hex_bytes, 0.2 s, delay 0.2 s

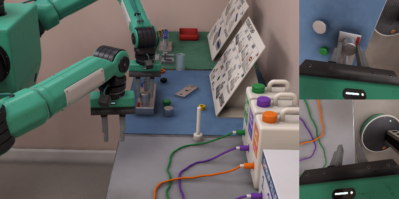R -96 604 1148, 0 100 1, -100 0 -5, 31. L -19 686 1630, 0 100 0, -100 0 2, 34. Base. Camera 760, 0 40 92, 100 0 0

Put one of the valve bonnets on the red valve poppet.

800800800800800800B887FC7FE8007F87F4801CDE800800800
